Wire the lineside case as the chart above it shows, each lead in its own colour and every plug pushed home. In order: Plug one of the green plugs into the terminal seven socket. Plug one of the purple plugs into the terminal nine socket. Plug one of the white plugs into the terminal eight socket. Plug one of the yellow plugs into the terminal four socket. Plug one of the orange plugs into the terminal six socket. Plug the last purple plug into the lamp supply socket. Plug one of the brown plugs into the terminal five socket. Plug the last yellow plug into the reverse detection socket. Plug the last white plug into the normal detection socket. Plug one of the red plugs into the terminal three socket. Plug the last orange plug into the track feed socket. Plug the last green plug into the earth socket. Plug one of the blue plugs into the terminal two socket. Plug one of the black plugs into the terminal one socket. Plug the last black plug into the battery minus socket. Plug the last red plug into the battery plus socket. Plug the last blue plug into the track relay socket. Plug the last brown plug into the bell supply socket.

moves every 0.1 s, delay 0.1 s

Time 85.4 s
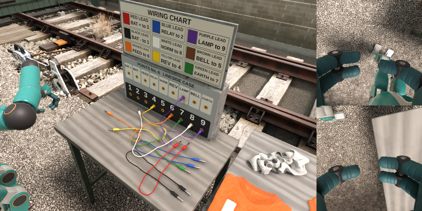C538 R364675461500600501573500568025t500479630i512521631m488521630e384622390 L236670558500600500596500471025t500521629i512480630m488480630e164623540

L499500501 B503507492
B504509490
B504511489
B505512487
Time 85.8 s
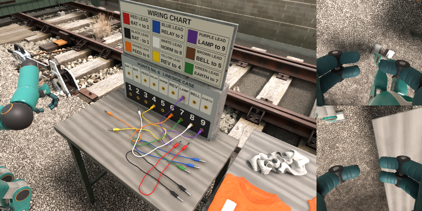C538 R362675462500600501575500566025t500479630i512521631m488521630e382622389 L237670561500600500595500468025t500521629i512480630m488480630e165623544

B506514485
B507515483
B507517482
B508518480
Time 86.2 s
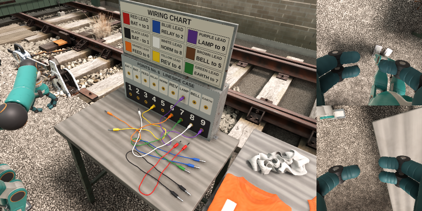C538 R360675462500600501578500563025t500479630i512521631m488521630e377622389 L240670568500600500593500464025t500521629i512480630m488480630e167623553

B509520479
B510521477
B510523475
B510524474
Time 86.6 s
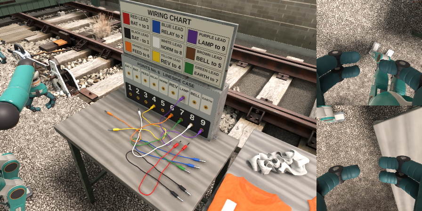C538 R358675464500600501582500558025t500479630i512521631m488521630e369622390 L244670577500600500591500458025t500521629i512480630m488480630e171623567

B511526472
B512527471
B513528470
B514529468
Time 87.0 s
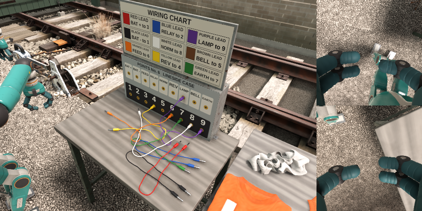C538 R354675465500600501586499551025t500479630i512521631m488521630e359622391 L250670588500600500587500451025t500521629i512480630m488480630e177623584

B514530467
B514531466
B514532465
B515533464
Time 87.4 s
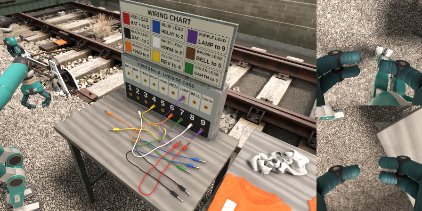C538 R350675468500600501591500541025t500479630i512521631m488521630e348622393 L260670600500600500581500442025t500521629i512480630m488480630e186623605

B516534463
B516535462
B516535461
B517536460
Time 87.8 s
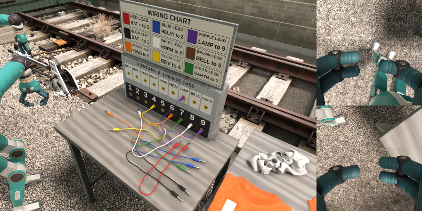C538 R346675472500600500596500529025t500479630i512521631m488521630e332622398 L273670615500600500573500432025t500521629i512480630m488480630e203623631

B517537460
B517538459
B518538458
B518538458
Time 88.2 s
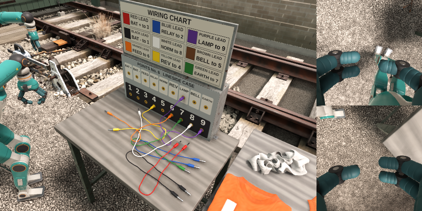C538 R343675475500600500598500519025t500479630i512521631m488521630e322622403 L286670626500600500565500424025t500521629i512480630m488480630e215623647

B518539458
B518539458
B518539457
B518539457
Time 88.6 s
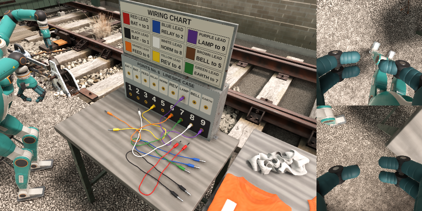C538 R339675480501600500600499506025t500479630i512521631m488521630e309622412 L303670637500600500555500416025t500521629i512480630m488480630e236623667

B518540456
B518540457
B519540457
B519539457
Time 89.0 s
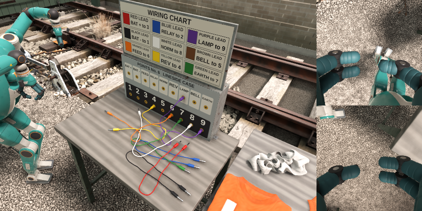C538 R336675486501600500600499490025t500479630i512521631m488521630e295622424 L323670646500600500541500409025t500521629i512480630m488480630e265623689

B518539457
B517538458
B518538458
B518538459
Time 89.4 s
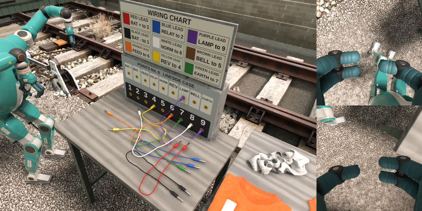C538 R334675491501600500598500479025t500479630i512521631m488521630e287622433 L340670652500600500530500405025t500521629i512480630m488480630e284623699

B517538459
B517537460
B517536460
B516535461
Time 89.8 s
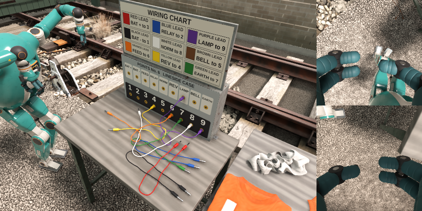C538 R333675497501600500594499467025t500479630i512521631m488521630e279622445 L360670655500600500518500402025t500521629i512480630m488480630e309623709

B516534463
L500500500 B515533464
B515533464
B515532465
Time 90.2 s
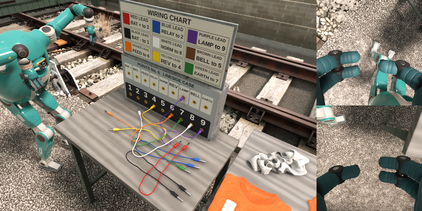C538 R332675503501600500589500455025t500479630i512521631m488521630e271622460 L380670656500600500505500400025t500521629i512480630m488480630e340623717

B514531466
B513530467
B513529469
B513528470
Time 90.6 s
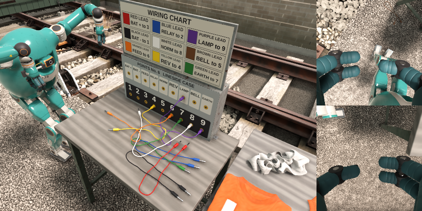C538 R332675508501600500584500445025t500479630i512521631m488521630e267622471 L395670655500600500495500400025t500521629i512480630m488480630e362623720

B512526471
B511525473
B510524474
B510522476
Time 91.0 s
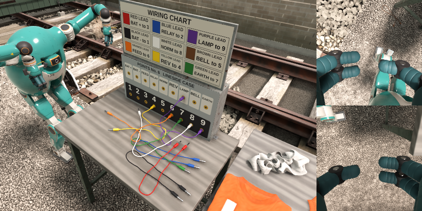C538 R333675511501600500579500439025t500479630i512521631m488521630e265622478 L407670653500600500487500401025t500521629i512480630m488480630e376623720

B509521477
B509519479
B508518481
B507516482
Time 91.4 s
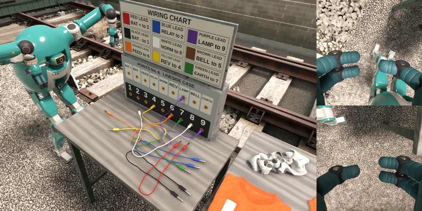C538 R333675514501600500574500433025t500479630i512521631m488521630e263622488 L419670650500600500479500402025t500521629i512480630m488480630e395623719

B506515484
B506513486
B505512487
B504510489
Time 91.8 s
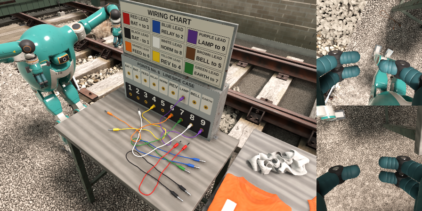C538 R334675517501600500571500430025t500479630i512521631m488521630e263622493 L426670648500600500474500403025t500521629i512480630m488480630e404623718

B504508491
B503507493
B502505495
B501503497
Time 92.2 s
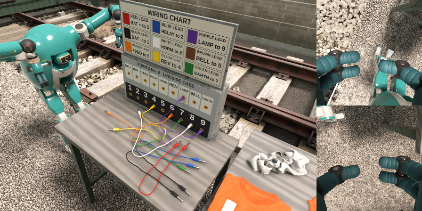C538 R334675518500600500569500428025t500479630i512521631m488521630e262622496 L430670647500600500472500404025t500521629i512480630m488480630e409623718

hold
hold
hold
hold
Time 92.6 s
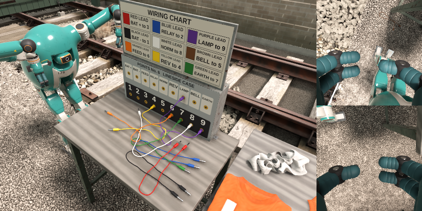C538 R334675518501600500569500427025t500479630i512521631m488521630e262622496 L430670647500600500472500404025t500521629i512480630m488480630e410623718

hold
R500501500 L500502500
R500505500e501507498 L500505500e501504499
R500509500e502513497 L500508500e501509499
R500512500e503517497 L500511500500500501500e501512499
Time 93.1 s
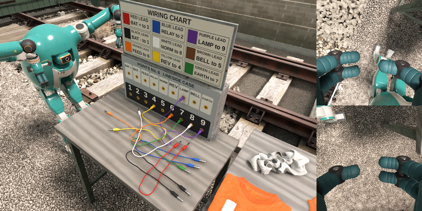C538 R334676518501600500569500428025t500479630i512521631m488521630e263623496 L430671647500600500472500404025t500521629i512480630m488480630e410624718

R500513500500500500500e503519497 L500513500e501514499
R500516500e503522496 L500517500e501516499
R500519500e502524496 L500519500e500517499
R500522499e501523497 L500521500e499515499
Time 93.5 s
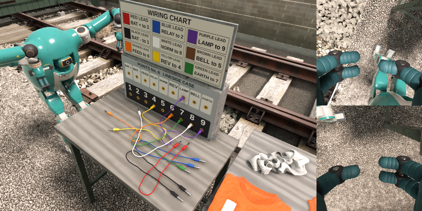C538 R334683518500600500569500427025t500479630i512521631m488521630e264635494 L430678647499600500472500404025t500521629i512480630m488480630e410632718

R500522499e501521498 L500522500e498514499
R500519500e501520498 L500520500e498514499
R500516501e502520498 L500517500e498514499
R500517500e502520498 L500516500500500500500e498513499
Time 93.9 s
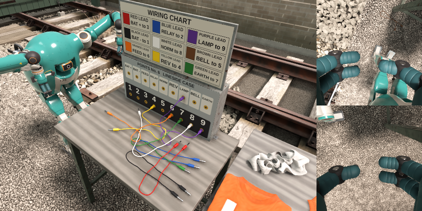C538 R334693518500600500569500428025t500479630i512521631m488521630e264644493 L430688647499600500472500404025t500521629i512480630m488480631e409638718

R500517500e501519498 L500517500e498514499
R500518500e501519499 L500517500e498514499
R500519500e501520498 L500518500e498514500
R500518500e501519498 L500518500e497513500
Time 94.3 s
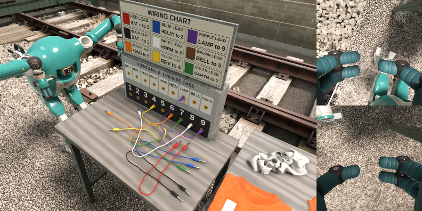C538 R334700518500600500569500427025t500479630i512521631m488521630e264651492 L430695647499600500472500404025t500521629i512480630m488480630e408643717

R500517500e501519499 L500518500e497513500
R500519500e501519499 L500519500e497514499
R500521500e501520498 L500520500e497514499
R500520500e501520498 L500520500e497514499
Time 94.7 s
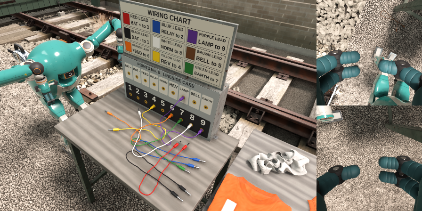C538 R334708518500600500569500427025t500479630i512521631m488521630e265659492 L430703647499600500472500404025t500521629i512480630m488480631e407649717

R500519499e501520498 L500519500e497514499
R500518500e501519498 L500519500e497514499
R500519500e501519498 L500519500e497514499
R500519500e501519498 L500519500e497513499
